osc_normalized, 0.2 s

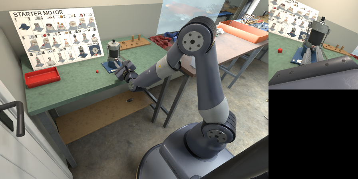R 623 176 916, 100 -1 1, -1 -80 60, 19. Base. Camera 2 481 1353, 59 -43 -69, -51 -85 9

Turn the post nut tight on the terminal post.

[0.000, 0.000, 0.000, 0.000, 0.000, 0.000, 0.65, 0.000, 0.000, 0.000]
